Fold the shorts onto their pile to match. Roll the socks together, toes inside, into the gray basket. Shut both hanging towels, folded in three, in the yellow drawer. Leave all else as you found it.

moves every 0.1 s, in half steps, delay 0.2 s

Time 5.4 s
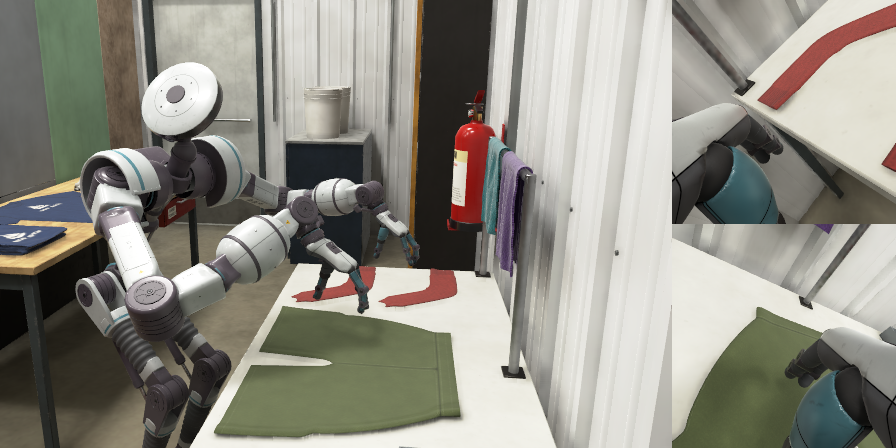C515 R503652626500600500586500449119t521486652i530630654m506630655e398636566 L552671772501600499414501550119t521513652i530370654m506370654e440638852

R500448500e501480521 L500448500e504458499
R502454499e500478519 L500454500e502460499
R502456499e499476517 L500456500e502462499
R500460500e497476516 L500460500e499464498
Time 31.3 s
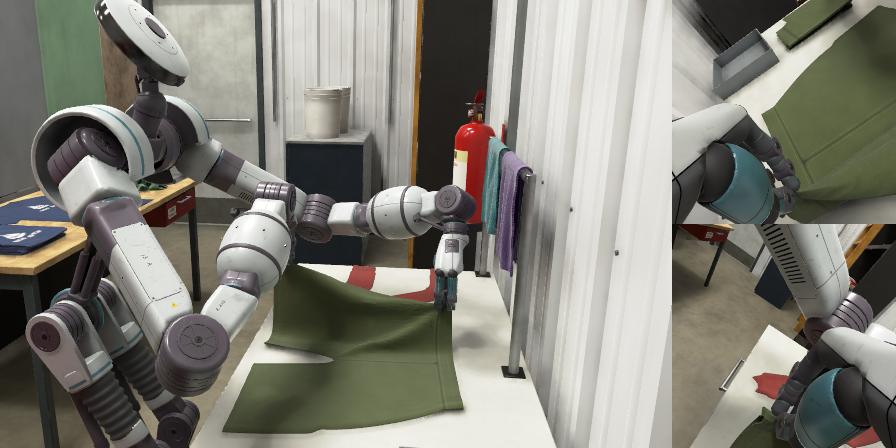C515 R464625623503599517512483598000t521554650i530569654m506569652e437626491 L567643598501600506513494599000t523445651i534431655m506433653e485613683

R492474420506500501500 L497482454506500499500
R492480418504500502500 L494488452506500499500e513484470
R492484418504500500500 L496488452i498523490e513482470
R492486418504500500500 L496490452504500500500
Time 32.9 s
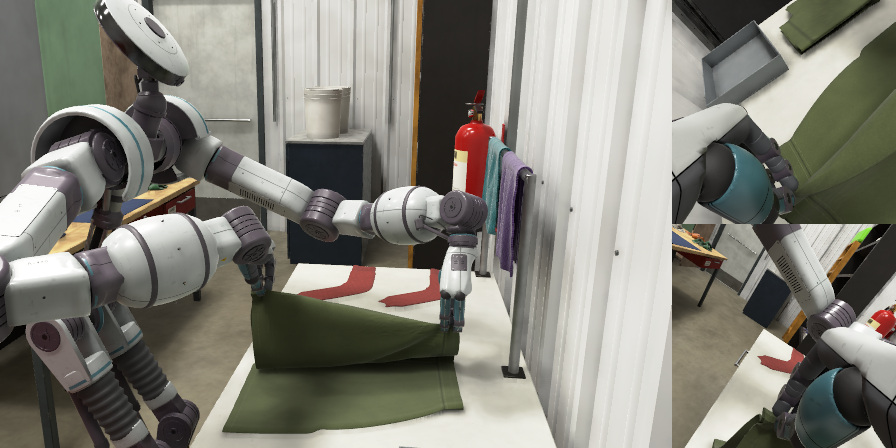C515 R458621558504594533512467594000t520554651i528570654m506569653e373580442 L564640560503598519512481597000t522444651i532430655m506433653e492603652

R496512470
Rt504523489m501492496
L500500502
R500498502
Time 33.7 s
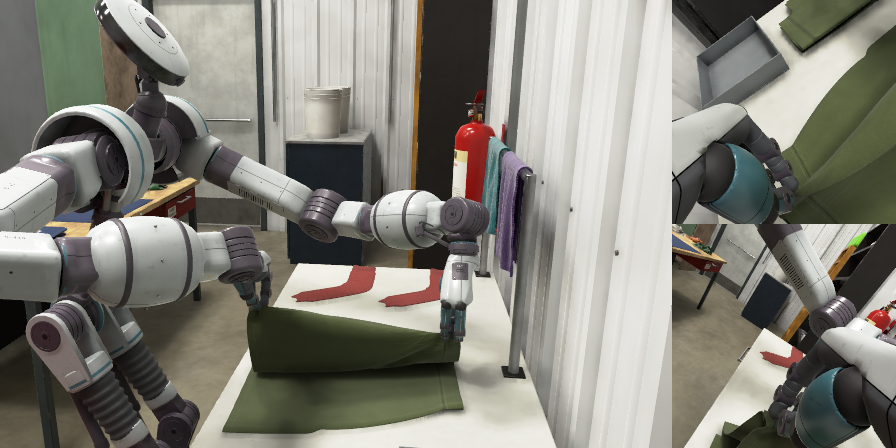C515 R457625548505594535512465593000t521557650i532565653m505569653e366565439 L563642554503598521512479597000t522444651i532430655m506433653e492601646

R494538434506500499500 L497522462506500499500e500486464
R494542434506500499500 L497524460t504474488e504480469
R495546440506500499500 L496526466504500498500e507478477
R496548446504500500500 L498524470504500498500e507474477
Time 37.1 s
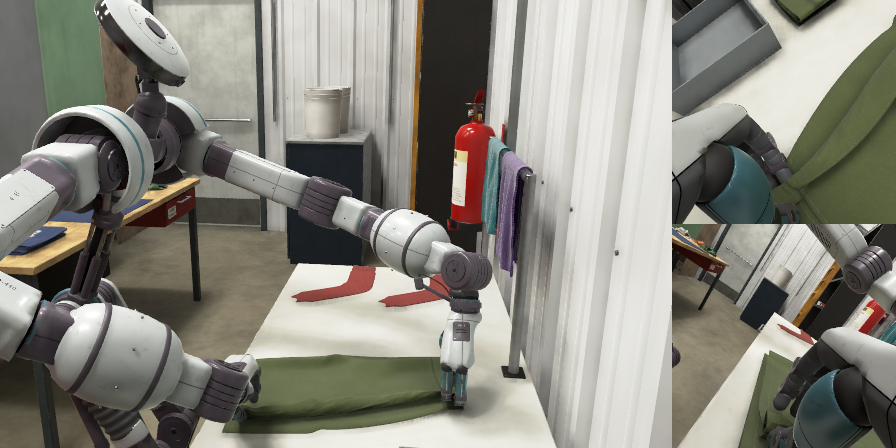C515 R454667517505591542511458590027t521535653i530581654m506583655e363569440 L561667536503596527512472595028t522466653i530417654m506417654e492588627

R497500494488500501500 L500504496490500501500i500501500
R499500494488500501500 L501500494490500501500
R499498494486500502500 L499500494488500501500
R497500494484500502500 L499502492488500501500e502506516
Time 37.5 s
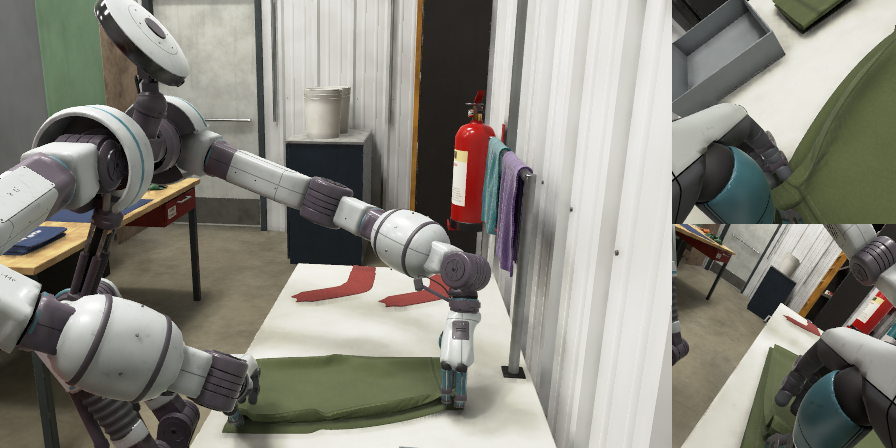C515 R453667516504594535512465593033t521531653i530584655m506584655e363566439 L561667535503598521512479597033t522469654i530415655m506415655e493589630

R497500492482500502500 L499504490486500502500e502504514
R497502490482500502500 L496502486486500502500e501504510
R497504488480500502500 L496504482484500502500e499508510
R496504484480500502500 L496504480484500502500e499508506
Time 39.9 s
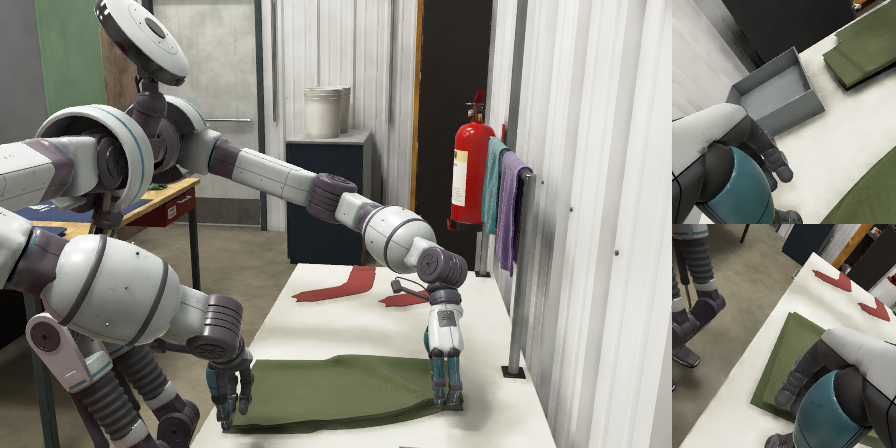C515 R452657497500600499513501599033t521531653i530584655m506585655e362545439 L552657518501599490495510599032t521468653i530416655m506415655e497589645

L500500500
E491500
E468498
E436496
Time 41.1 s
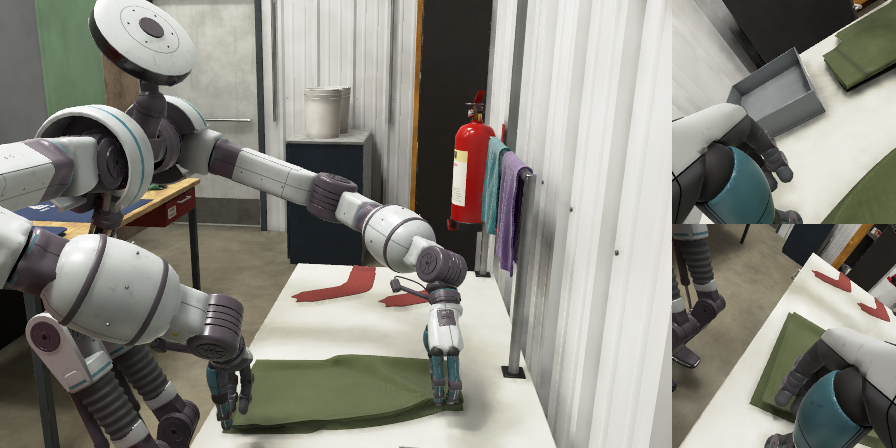C515 R452658497500600499513501599033t521531653i530584655m506585655e362545439 L552657518501599490495510599032t521468653i530416655m506415655e497589645

hold
hold
R507496503503506500500t500499500i500502500m500501500 L492494513500492500500t501503500i500498500m500498500
R515490504503514500500t500495500i500505500m500505500 L484488526501486502500t501506500i500494500m500494500
R519486506502518499500t500492500i500508500m500508500 L479484536501484502500t500509500i500491500m500491500
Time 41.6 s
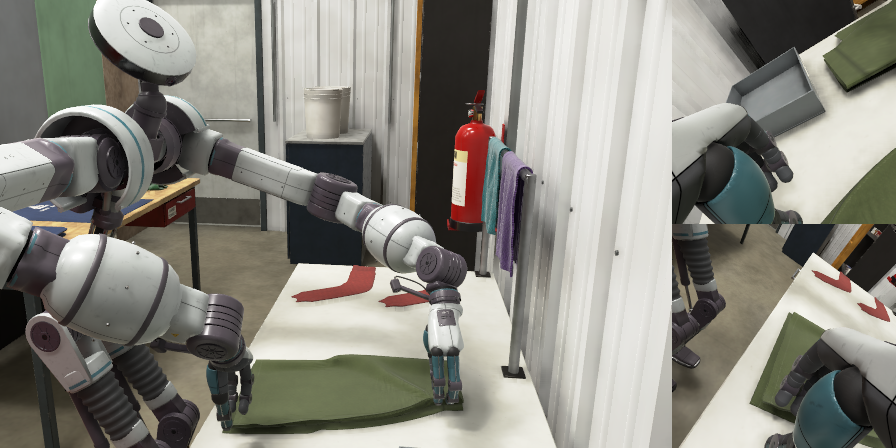C515 R452658497500600500513500599033t521531653i530584655m506585655e362545439 L552657518501599490495510599032t521468653i530416655m506415655e497589645

R520486508499518498500t500489500i500510500m500510500 L476484539501484502500t500510500i500490500m500490500e513470561
R521488505500520500500t500489500i500511500m500511500 L474486540501482502500t500511500i500489500m500490500e512466562
R522488504502522499500t500489500i500510500m500511500 L475486537501482502500t500510500i500490500m500490500e510466559
R523490506502522499500i500507500 L473488538501480502500i500494500m500494500
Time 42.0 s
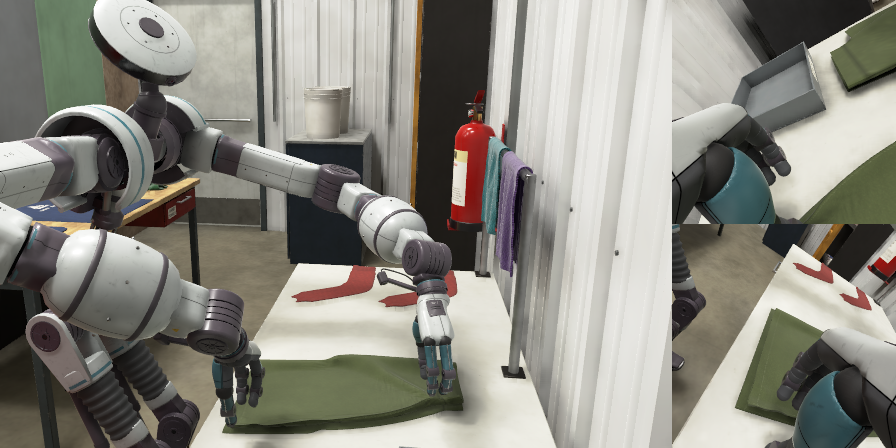C515 R456655498500600500525500597052t521522653i530595655m506594655e362544439 L548654526502600491484509598053t521479653i530405655m506405655e499585657

R523490508502524499500 L471488539503480500500
R527488511502526499500 L471486542503478500500
R527488511500526497500 L468488544501476502500
R530490511500528497500 L467490547502474503500
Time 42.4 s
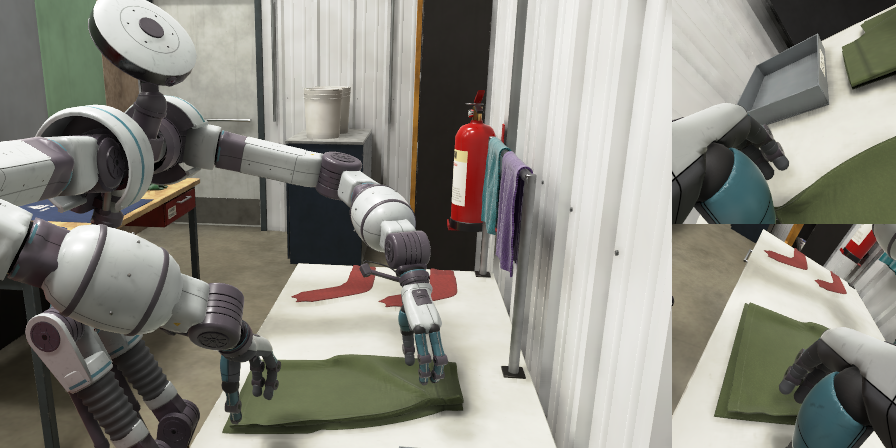C515 R460653499500600502541498591070t521513653i530603655m506603655e362542439 L543652533503600492470508595069t521487653i530397655m506397655e501578668

R532492512502530499500 L467490547504474502500e495488549
R534494513502532499500 L464490547504472502500e495492545
R535496515502532499500 L462492546504470502500
R535496515502534499500 L459498546504470502500
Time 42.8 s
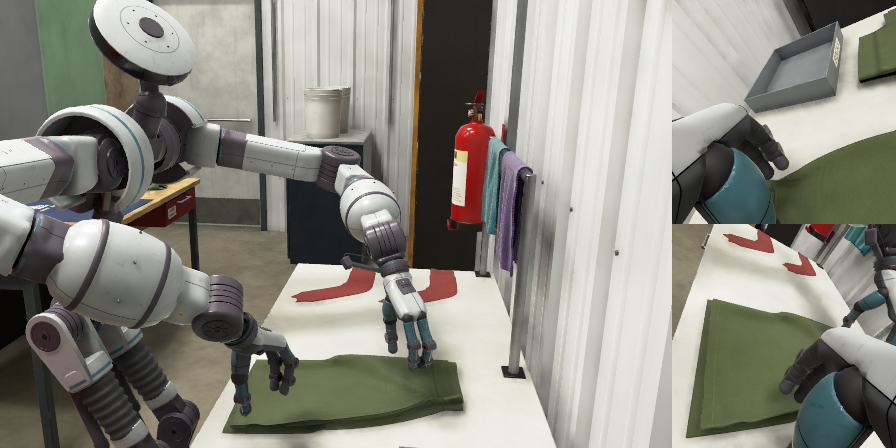C515 R467651502501600502558498581070t521513653i530603655m506603655e363542439 L536650543503600494453507588069t521487653i530397655m506397655e500575679

R537496515500534497500 L460498545504470502500
R537498518500536497500 L459498543503468500500
R539502521502538499500 L458502544503466500500
R545506522500538500500 L453506545503466500500e488518525
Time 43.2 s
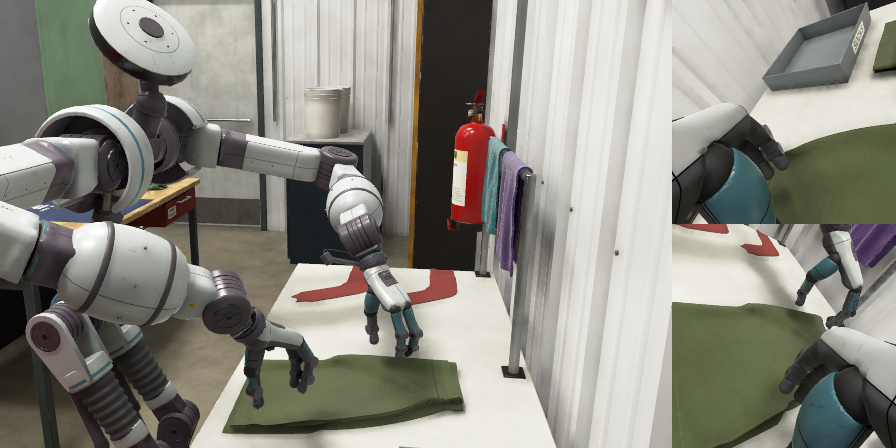C515 R474650505502600502576497565070t521513653i530603655m506603655e364546439 L528649553502600496435504576069t521487653i530397655m506397655e498577688

R549512525499538498500e506614505 L450512544503466500500e489520522
R552514525499538498500 L449518543503466500500e488526518
R552518525499538498500 L449524543503468500500e488532514
R549520525499538498500 L453524540501468502500e488532511
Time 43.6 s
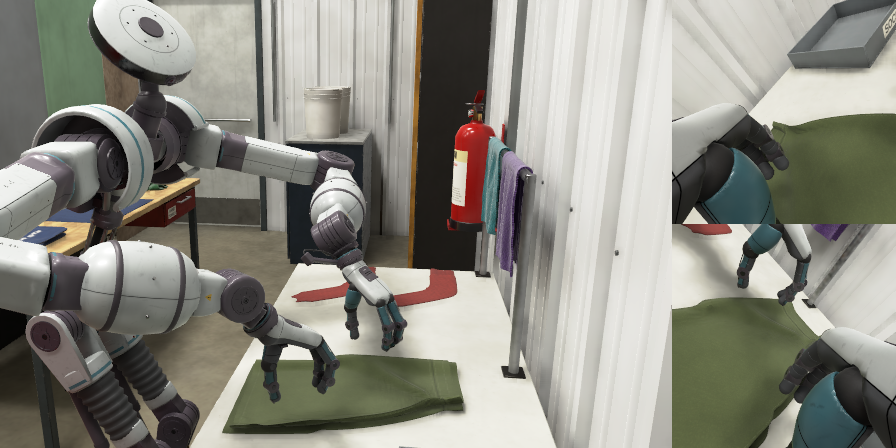C515 R483652509503600502590497543070t521513653i530603655m506603655e364564439 L519650562503600497419504558069t521487653i530397655m506397655e496581694

R544522525499536498500 L455526536501468502500e488532504
R539522521497534500500 L460526530503470500500
R534522518497534500500 L466524524503472500500
R525522514498532501500 L472528519503474500500
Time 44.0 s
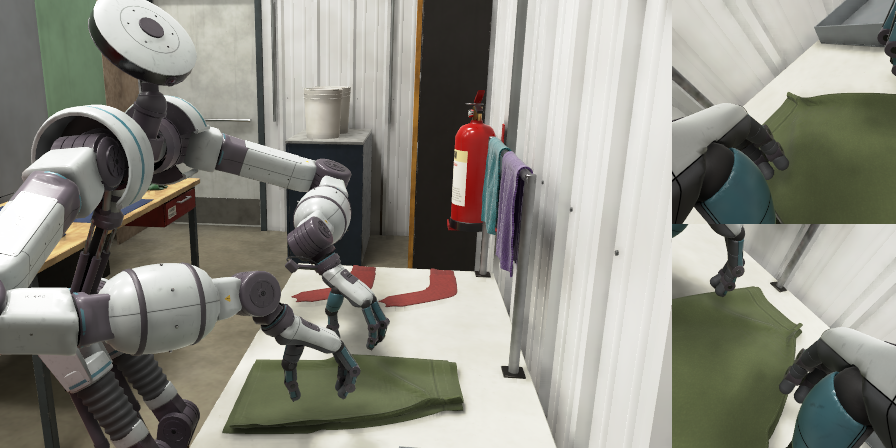C515 R493655514503600502598496518070t521513653i530603655m506603655e368588444 L510655570503600498408504538069t521487653i530397655m506397655e493588697

R519522513500530500500 L480524514503474500500
R513520508497526500500 L487522509503476500500
R506520505497522500500 L492518503502480499500
R502518503498514501500 L497518502502488499500e500512486
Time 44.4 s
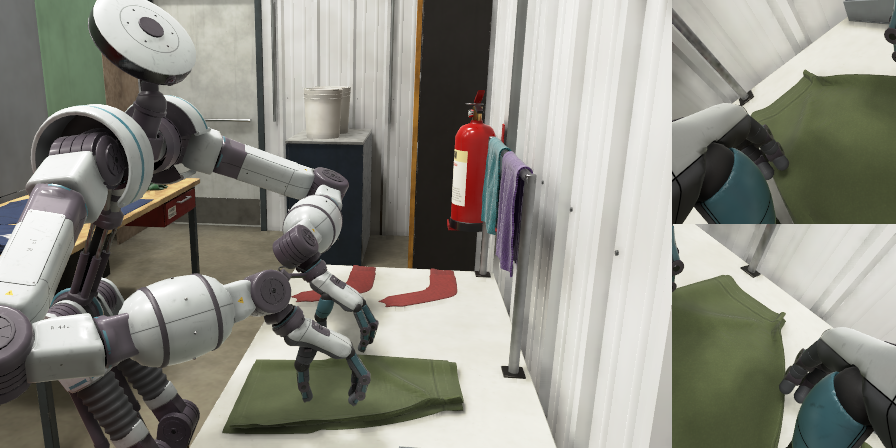C515 R498659517504600501600496496070t521513653i530603655m506603655e373606451 L505659574503600499402504520069t521487653i530397655m506397655e491595696

R500518503500506500500 L498516501e501506492
R500516500 L500516500e500504497
R499516498 L499516498e497508500
R500514500 L500514500e497506500
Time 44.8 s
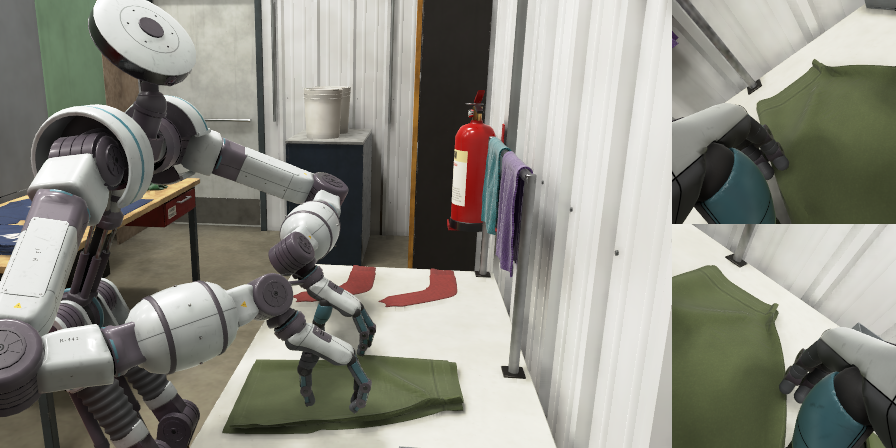C515 R498663517504600500599496487070t521513653i530603655m506603655e374613455 L504663574504600500401504513069t521487653i530397655m506397655e490598693

R500516500 L500516500e497506500
R500520500 L500520500e497508500
R500522500 L500522500e496510501
R500524500 L498524501e496512501
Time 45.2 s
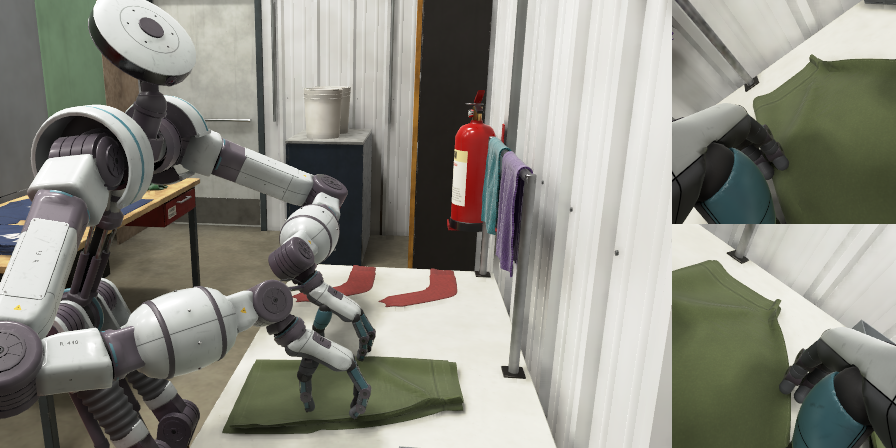C515 R499666517504600500599496488070t521513653i530603655m506603655e373614456 L504666574504600500401504513069t521487653i530397655m506397655e490600693

R500518500 L500518500e496508501
R500512500 L500512500e497506500
Le498502501
hold
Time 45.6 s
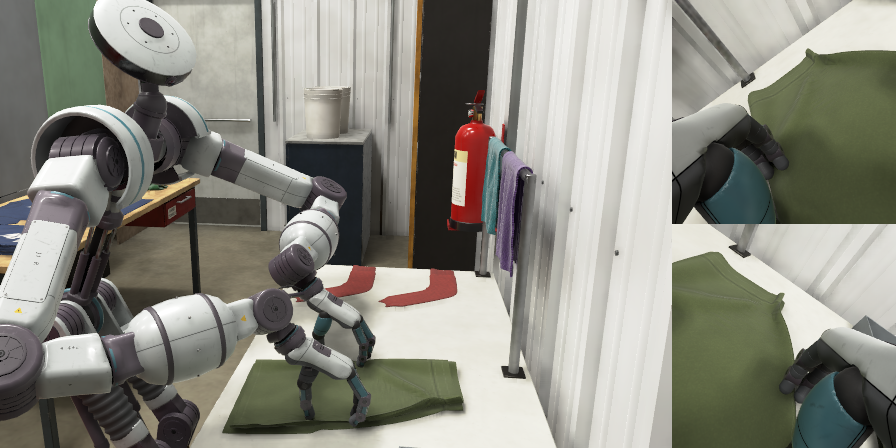C515 R498670517504600500599496488070t521513653i530603655m506603655e373616457 L504670574504600500401504513069t521487653i530397655m506397655e489602693

hold
hold
R500508500500500503500 L501508502
R500512500t500502500i500499500m500498500 L501512502t501498501i500501500m500502500
Rt500504500m500499500 Lt501496500m500501500
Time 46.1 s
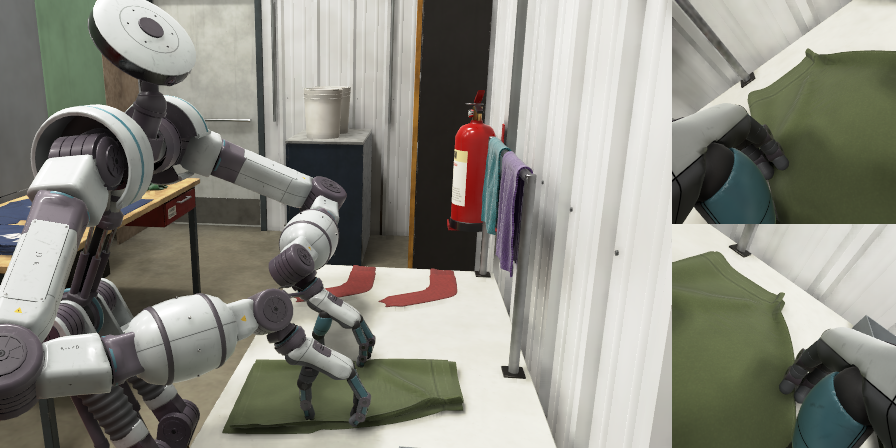C515 R498670517503600500599497488070t521513653i530603655m506603655e373616457 L504670574504600500401504513069t521487653i530397655m506397655e489602693

Rt501508500i500497500m500498500 Lt501492500i500503500m500502500
R502510499500500500500t501511499i500494499m500497499 L502512499500498500500t501489499i500506499m500503499
Rt501514499i500492499m500496499 L503512500t501484499i500510500m500505499
Rt502522497i500487499m500493499 Lt502476497i500515499m500508499
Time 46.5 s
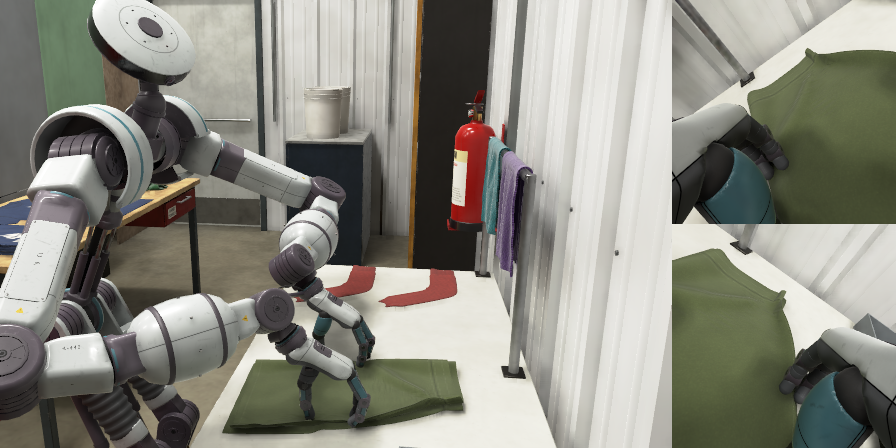C515 R498670517502600500599498488067t521515653i530603655m506602655e374616457 L504670574503600500401503513068t521486653i530397655m506397655e489602693

Rt502523497i500486499m500492499 Lt502475496i500517498m500509499
Ri500488499m500492499 Li500515498m500509499
Rt500507499i500493499m500494500 Lt500495499i500510499m500507500
Rt499500501i500497500m500495501 Lt499503501i500505500
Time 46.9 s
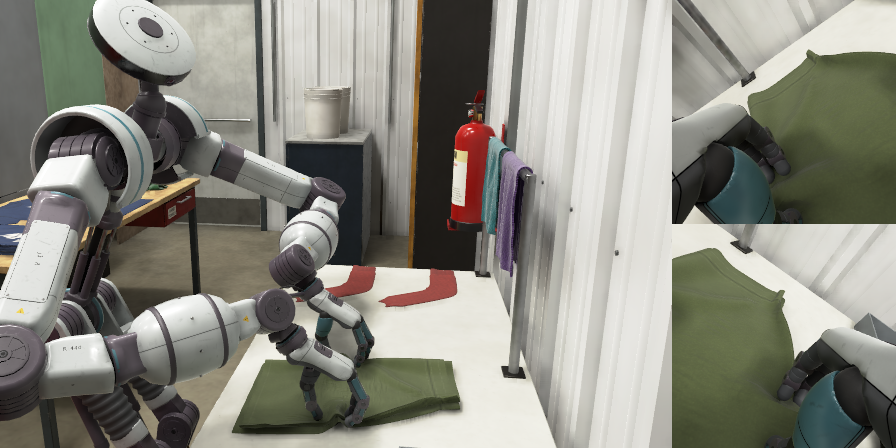C515 R498671517501600500599499488038t522534651i530590654m506595653e374616457 L504670574504600499401504512035t523463651i530408654m506406653e489602693

Rt499496502 Lt499506502m500502501
Rt499495502i500500501 Lt499506502i500501500
Rt499494502 Lt500505502
Rt499491501i500503500m500502500 Lt500508502i500498501m500498501
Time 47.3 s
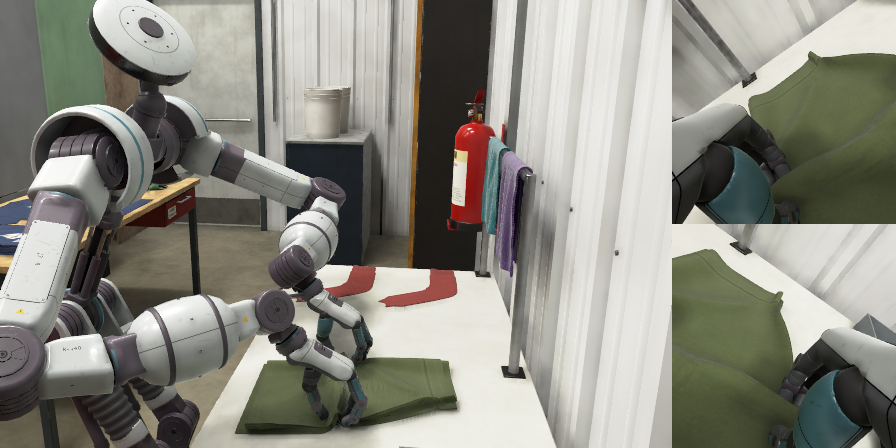C515 R499671517502600500599498487026t523540651i530585654m506588654e374617457 L504670574505600499401505512026t522460651i530414653m506413653e489602693

Rt499486501i500506500m500504500 Lt499513502i500495501m500496501
Rt499486501i500507500m500505500 Lt499514501i500494501m500495500
Rt500487502i500506501 Lt499513501i500494501m500495500
Rt500489502i500505501 Lt500511501i500494501m500496500
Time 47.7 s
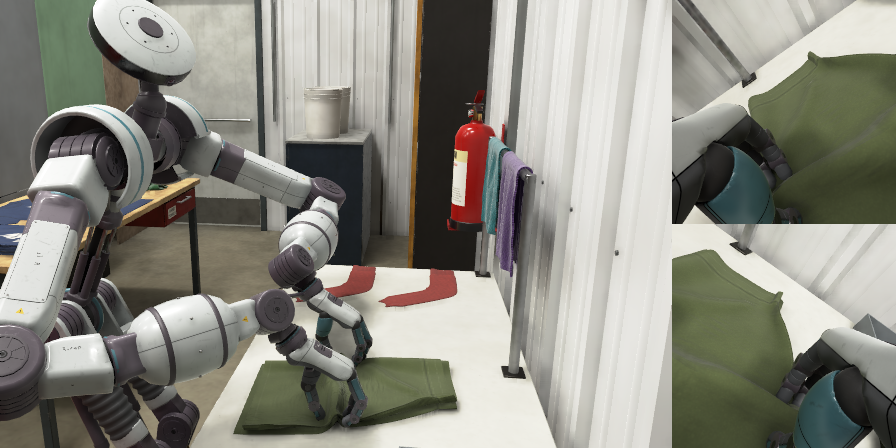C515 R498671517502600500599498487037t521532652i530589654m506590654e374617457 L504670574504600499401504512036t522468652i530412654m506411654e489602693

Rt500490501 Lt500509501
Rt500491501 Lt500508501i500495501
Rt500500501i500497500m500497500 Lt500499500i500501500m500503500
Rt501507500i500496500m500498500 Lt501493500i500503500m500501500
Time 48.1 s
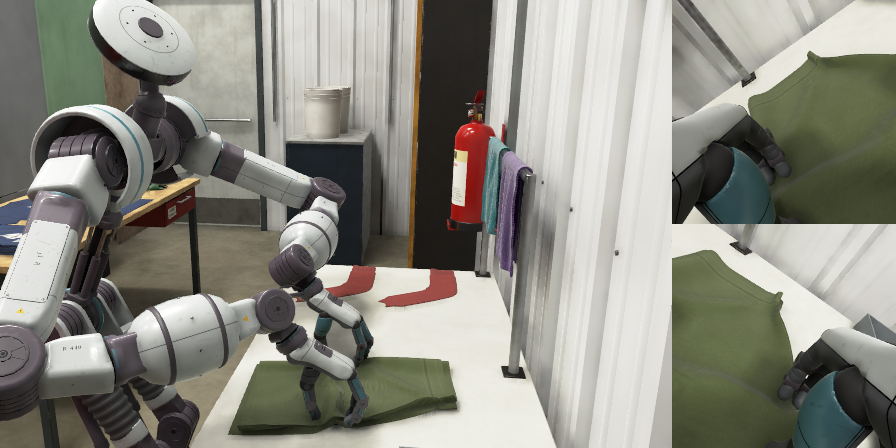C515 R499670517502600500599498488048t521525653i530593655m506593654e374616457 L504670574504600499401504512048t521476653i530409654m506407654e489602693

Rt501515497i500492498m500497499 Lt501485498i500508499m500503499
Rt502522496i500488498m500495499 Lt502479496i500512498m500505499
Rt502523494i500487497m500493498 Lt502473493i500518496m500509498
Rt501515496i500490498m500494499 Lt501481495m500508499
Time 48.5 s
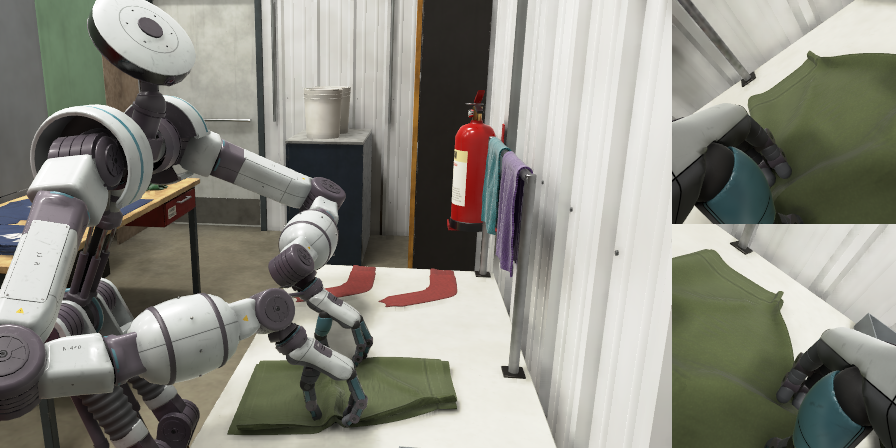C515 R498671517501600500599499488037t521532652i530587654m506590654e374616457 L504670574504600499401504512038t522469652i530411654m506409654e489602693

Rt500505499i500494499m500496500 Lt500493499i500509499
Rt499497502i500499501 Lt500503502i500503501m500501501
Rt499494503i500501501m500500501 Lt500505503i500501501
Ri500501501m500500501 Lt500505502
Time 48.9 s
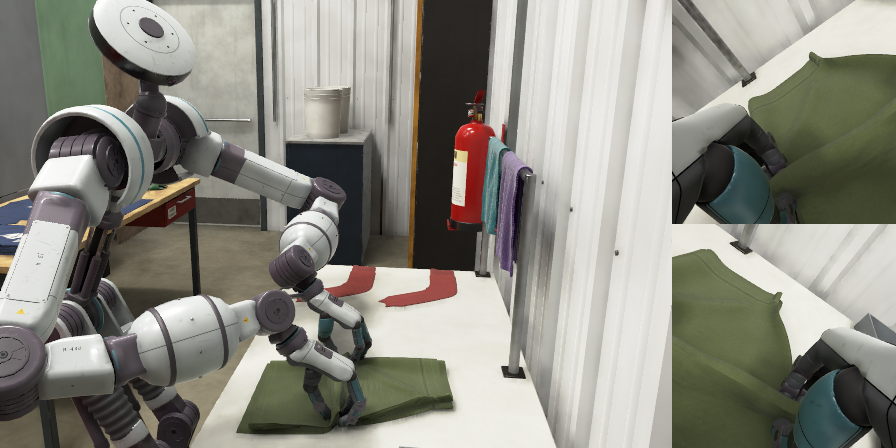C515 R499671517502600500599498487013t523547649i530579652m506583653e374617457 L504670574504600499401504512010t523451648i530422652m506417652e489602693

Rt500494502i500502501 Lt499506502i500499501m500500501
Rt499491502i500504501m500501501 Lt499509502i500496501m500499501
Rt499488502i500505501 Lt499511502i500494501m500498501
Rt499489502i500505501m500501500 Lt499510501i500493501
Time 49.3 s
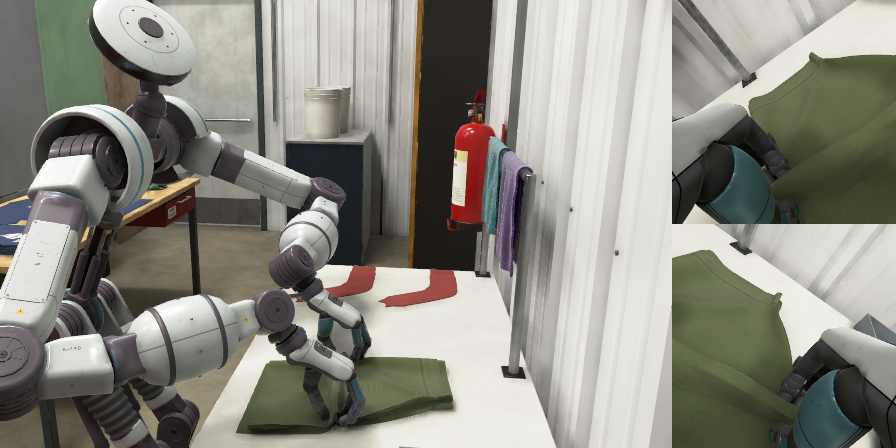C515 R499671517502600500599498487018t522543651i530579653m506583654e374617457 L504670574504600499401505512017t522458652i530422653m506417654e489602693

Rt499489502i500504501m500501500 Lt500509501i500493501m500498501
Rt500495502i500502501m500498500 Lt500504501i500497501m500501500
Rt500499501m500499500 Lt500499500m501500500
Rt501506499i500497499m500498499 Lt501493499i500502500m500502499
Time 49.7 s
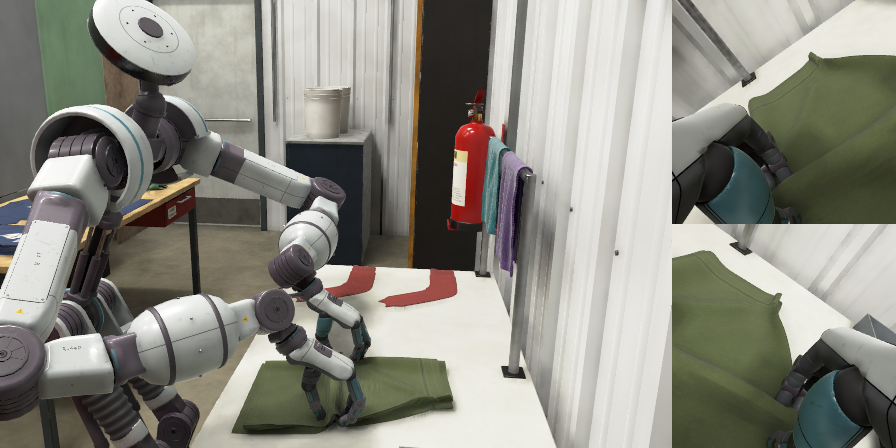C515 R499670517502600500599498487029t521535653i530584654m506584654e374616457 L504670574504600499401504512028t521466653i530419654m506416654e489602693

Rt501512497i500492498m500496499 Lt501488498i500505499m500503499
Rt501515497i500491498m500495499 Lt502483496i500509498m500505499
Rt502520494i500487497m500494498 Lt502477492i500515496m500508498
Rt502517494i500488496m500494498 Lm500507498
Rt502515495i500488497m500494499 Lt502484494i499513496m500506498
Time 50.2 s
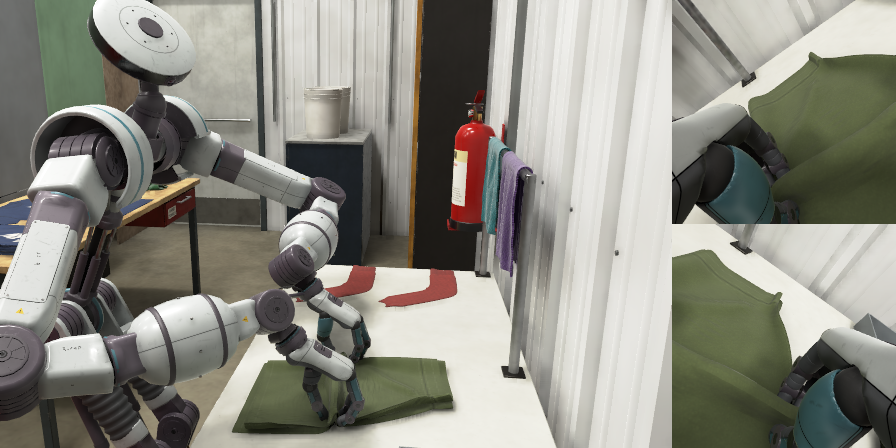C515 R498671517502600500599498488014t522544651i530578653m506579653e374616457 L504670574504600499401504512014t522455651i530422653m506419653e489602693

Li499514496m500506499
Rt502517494i499486496m501494499 Lt502482493i499515495m500506498
Rt502520492i499484495m501493498 Lt502480492i500517494m501507498
Rt503521491i499483494m501492497 Lt503479491i500518494m501508497
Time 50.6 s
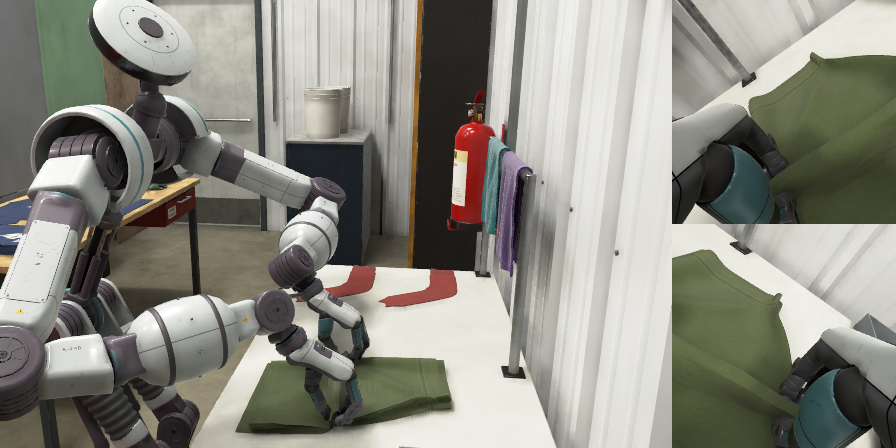C515 R498671517502600500599498487005t522550650i530575653m506575653e374617457 L504670574504600499401504512005t522450650i530425653m506424653e489602693

Rt503523490i500482493m500492497 Lt503479491
Ri500481493m500492497 Lt503478491
hold
Rt503524490 Li499518493m500508497
Rm501492497 Lt502477490i499519493
Ri499481493m501491497
Ri499480493
Rt503524489 Lm501509497
Rt503525489
Ri498480492m500490496
hold
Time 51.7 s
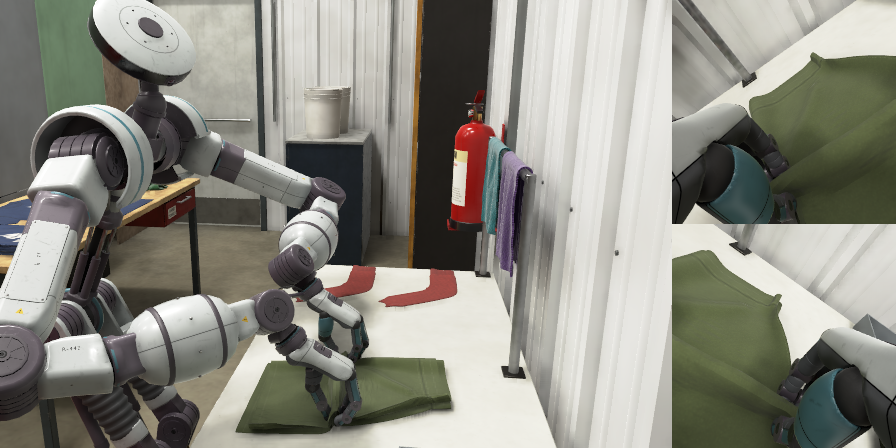C515 R499671517502600500599498487003t523550651i531574654m506573654e373617457 L504670574504600499401505512004t523450650i531425653m506425653e489602693

R500502500t503526489 L500504500
R499490498 L500494500
R499478498i500479492 L500484500t503476490
R499468498 L500472500e509480499
R500462500 L500462500i499519493
R500456500 L500454500
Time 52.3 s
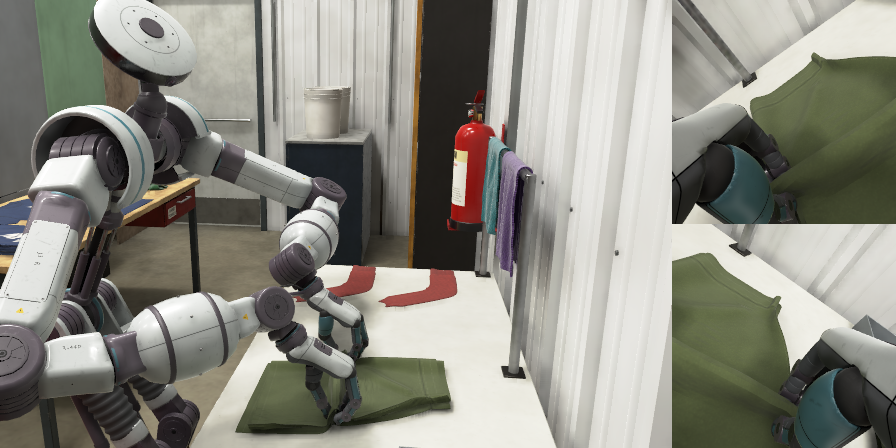C515 R499669517502600500599498487003t522550651i529574654m506573654e374616456 L504669574504600499401504512004t523450650i531426653m506425653e489602693

R500454500 L500454500m500509497
R500452500 L502450499t502475489i498520492e512474499
R500462500 L499462498
Lm500509496
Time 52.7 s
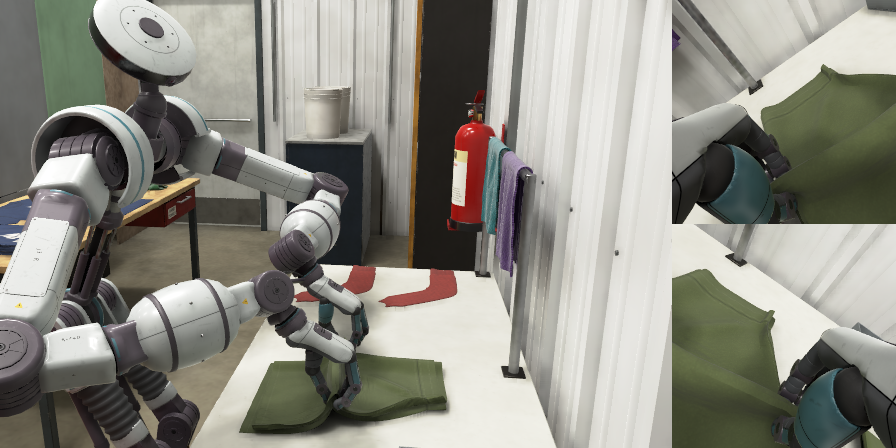C515 R498660517502600500599498488003t522550651i530574654m506573654e375613455 L504660574504600499401504512004t523450651i531426654m506426653e491598693

L498496501
R500500500 L500500500
hold
hold
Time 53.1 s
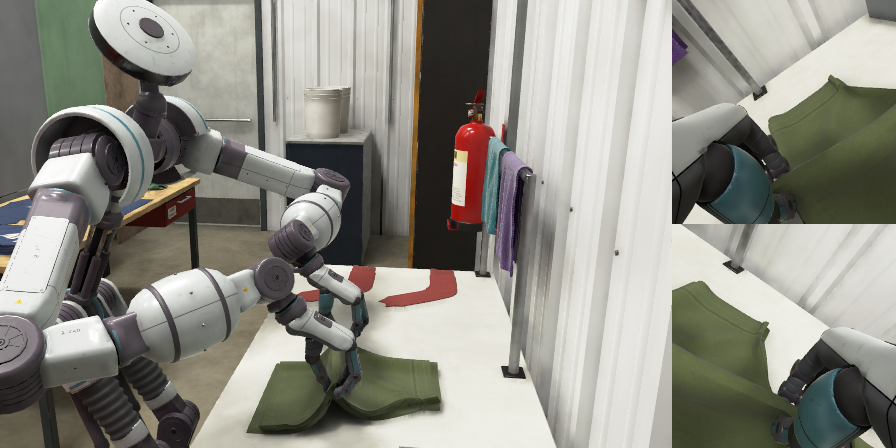C515 R498655517502600500599498488003t522550651i530574654m506573654e376611454 L504655574504600500401504512004t522450651i530426654m506426653e492595693

R500486500 L500486500
R500472500 L500472500
R500460500 L500460500
R500462500 L500462500e507478500
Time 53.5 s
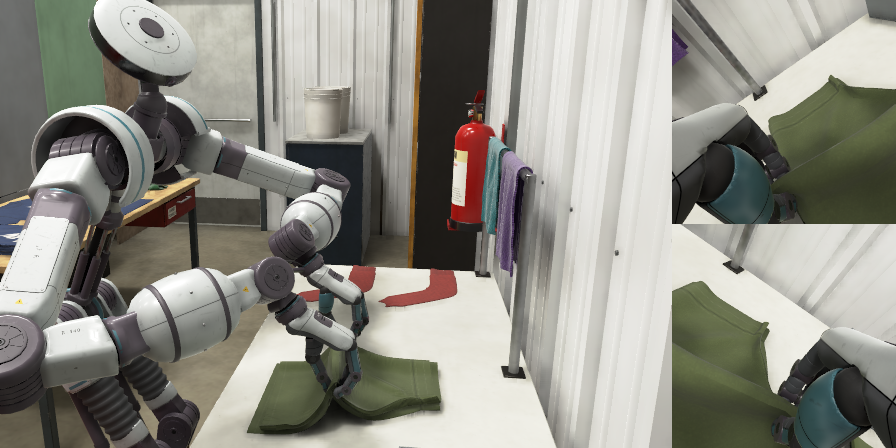C515 R498654517502600500599498488003t522550651i530574654m506573654e377611454 L504654574503600500401503512004t522451651i530426654m506426653e492595693

R500458500 L502458499e509474499
R502456499 L503456500e509474499
R502454499 L502454499e509476499
R502450499500500500500 L503450500e509474499
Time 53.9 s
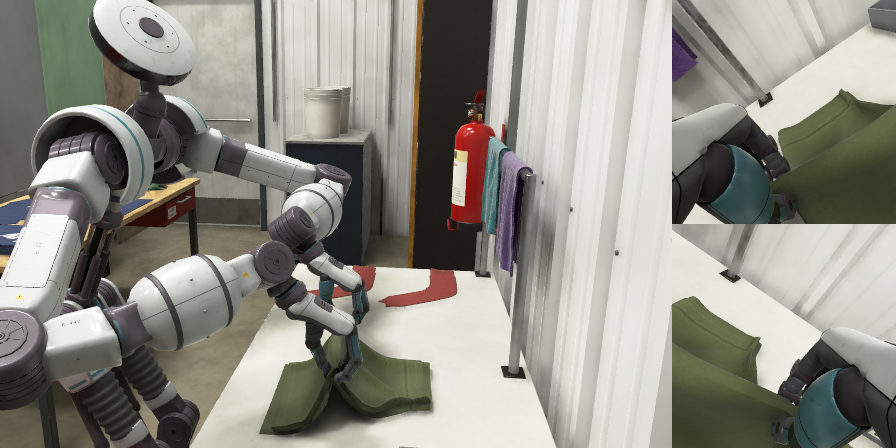C515 R499646517502600500599498488003t522550651i530574654m506573654e378608452 L504646574504600499401504512004t522451651i530426654m506426653e493590693

R502444499 L504442499e509472496
R502444499 L504442499e509472496
R504440499500500497500 L505440497e511470495
R505436497 L508438497e511466495
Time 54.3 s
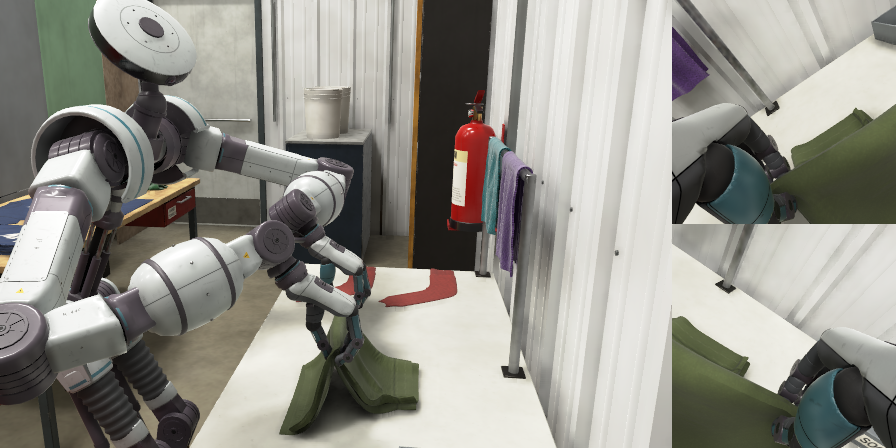C515 R499636517502600500599498487003t522550651i530574654m506573654e381605451 L505636574504600499401504512004t522451651i530426654m506426653e495585692

R505436497 L508436497e510466493
R504432495 L508434494e510464493
R506430491 L509430489e511462485
R507426483m501490496 L509428482e513460476
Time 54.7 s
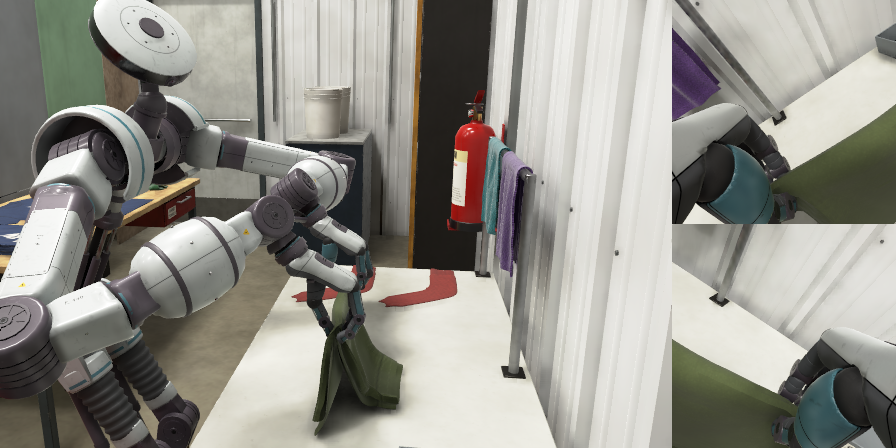C515 R500623516504600500599496487003t522550651i530574654m506573654e384601450 L506623573504600500401504512004t522451651i530426654m506426653e497579691

R508426473499500498500 L511426473500500497500e514460468
R508430465 L510430466e514460461
R507440461t503527488 L510438462e515452458
R507448458502500499500 L509448460e514432461
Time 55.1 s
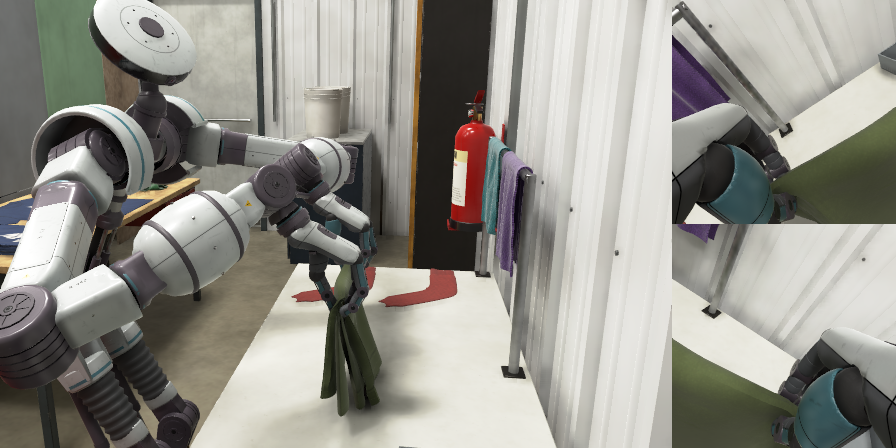C515 R501609513504600499599496488003t522550651i530574654m506573654e389596448 L508609570504600500401504512004t522451651i530426654m506426653e500571687

R507462458500500497500 L507462458499500498500e511440463
R506472459 L506472459e507462461
R501484460499500498500 L502484457500500497500
R501484456499500496500 L504484456499500496500
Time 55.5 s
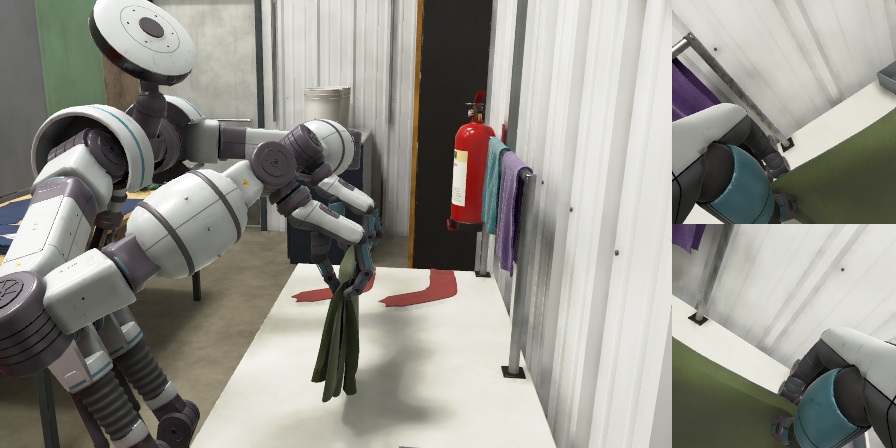C515 R503598505505600500599495488003t522550651i530574654m506573654e388590446 L510598562505600500401505512004t522451651i530426654m506426653e502559679

R500488454 L501488456
R498490455500500497500 L498490455e503488459
R499492457 L498492455499500498500e503468459
R499492457500500497500e465464488 L499494457e503452462
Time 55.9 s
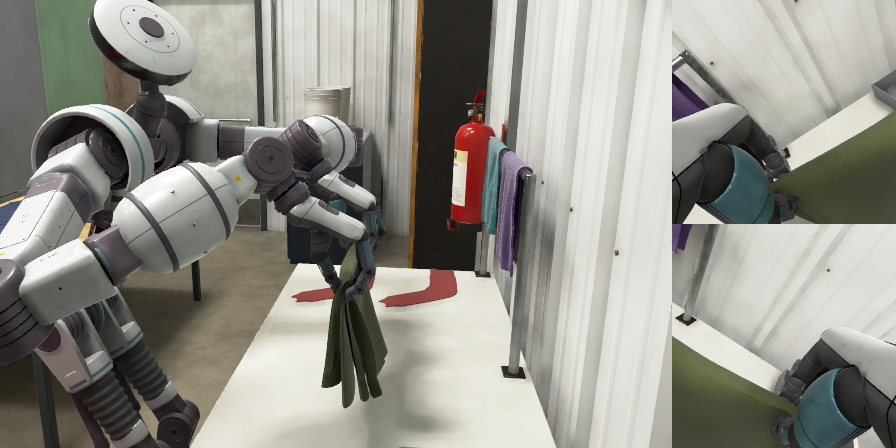C515 R503595496507600499599493488003t522550651i530574654m506573654e381584443 L510595553507600500401507512004t522450651i530426654m506426653e503557670

R499496457e465462488 L497496458500500497500e500464461
R498496462 L498496462500500497500e499484464
R500498476499500498500 L499498474e500496478
hold
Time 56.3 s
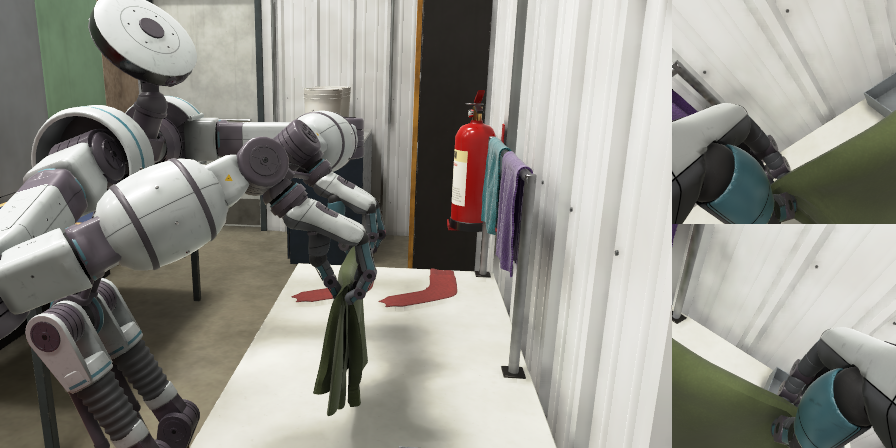C515 R503594487508600499599492488003t522550651i530574654m506573654e375578441 L510594544508600500401508512004t522450651i530426654m506426653e504550661

R500500500
hold
hold
L497498500
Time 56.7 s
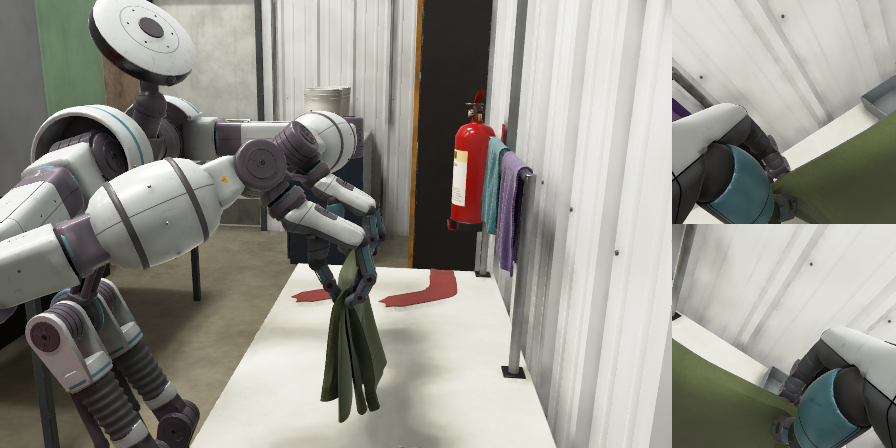C515 R503594484509600499599491488003t522550651i530574654m506573654e372575441 L510594541508600500401508512004t522450651i530426654m506426653e504550658

hold
L499498498
R500500500 L499498498
hold
